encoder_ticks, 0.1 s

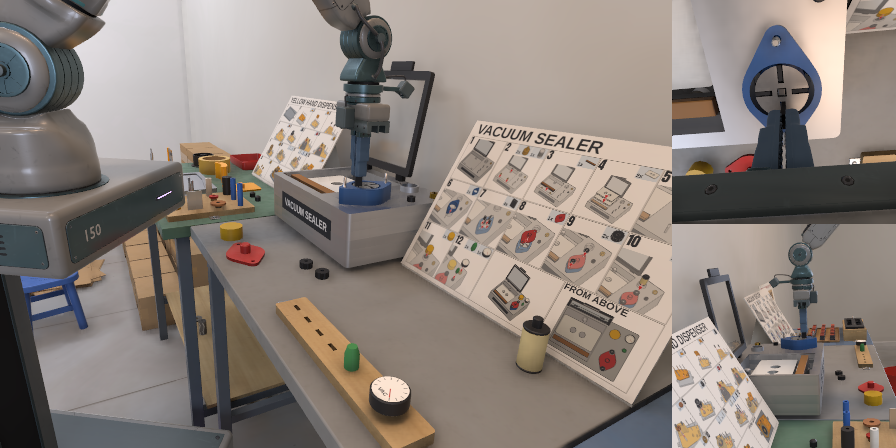R joints -14 34 15 105 -12 43 0, 511 221 172, 0 0 -100, 58 -81 -1, 3. Torso joints 500. Camera 560 -583 337, -10 94 -32, 99 12 3
1887,2432,2223,3239,1912,2539,2050,3,500

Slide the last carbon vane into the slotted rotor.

1885,2439,2221,3241,1910,2530,2052,0,500
